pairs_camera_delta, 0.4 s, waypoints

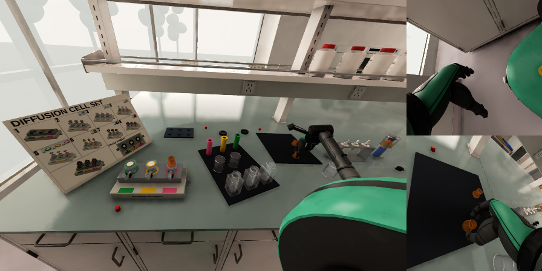R 521 95 746, -5 84 54, 57 -42 70, 41, tips 15 19 124, 24 75 126, 6 75 125, -10 40 66, -22 39 60. L -359 861 339, -12 92 36, 47 37 -80, 96, tips 15 12 123, 21 -106 124, 4 -106 125, -13 -107 122, -28 -104 102. Base. Head -32 28. Camera 1343, 5 -84 -54

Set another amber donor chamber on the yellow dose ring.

R: position x=+0 y=+4 z=+2 rotation rx=+0.1 ry=+0.0 rz=-0.1 grip=-3 thumb thumb_x=+0 thumb_y=+3 thumb_z=+0 index index_x=+0 index_y=-3 index_z=+0 middle middle_x=+0 middle_y=-2 middle_z=+0 ring ring_x=+0 ring_y=+0 ring_z=+0 little little_x=+0 little_y=+0 little_z=+0 | L: position x=+0 y=+0 z=+0 | base forward=+0 left=+0 turn_left=+0.0 | head pan=+0.2 tilt=+0.0
